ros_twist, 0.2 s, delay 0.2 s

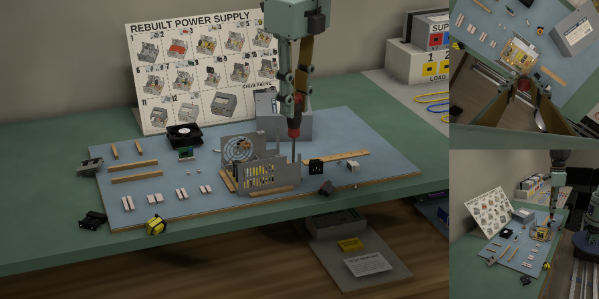R 713 534 208, 2 1 -100, 3 -100 -1, 30. Base. Camera -223 1558 816, 67 -59 -46, -67 -74 -3

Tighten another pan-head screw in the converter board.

twist: {linear: {x: -0.002, y: -0.002, z: 0.000}, angular: {x: 0.00, y: -0.03, z: -1.06}}
gripper: {position: 0.021}
cmd_vel: {linear: {x: 0.000, y: 0.000}, angular: {z: 0.00}}
